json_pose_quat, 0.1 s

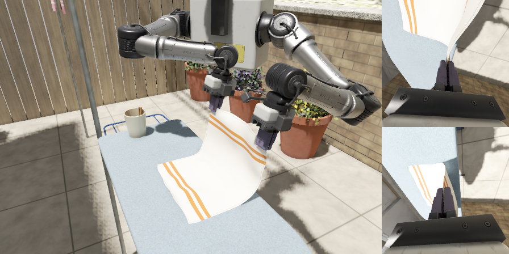R 362 117 1060, 20 -13 -97, -82 52 -24, 2. L 499 336 1058, 20 -13 -97, -82 51 -24, 2. Base. Camera 1119 500 1444, -74 -47 -48, -53 85 -2
{"right": {"position": [0.362, 0.117, 1.060], "rotation": [0.057, -0.479, 0.869, -0.105], "gripper": 0.002}, "left": {"position": [0.499, 0.336, 1.058], "rotation": [0.057, -0.482, 0.868, -0.108], "gripper": 0.002}, "base": [0.000, 0.000, 0.000]}

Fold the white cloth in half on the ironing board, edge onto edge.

{"right": {"position": [0.392, 0.094, 1.054], "rotation": [0.038, -0.481, 0.873, -0.070], "gripper": 0.000}, "left": {"position": [0.531, 0.311, 1.053], "rotation": [0.039, -0.484, 0.871, -0.072], "gripper": 0.000}}
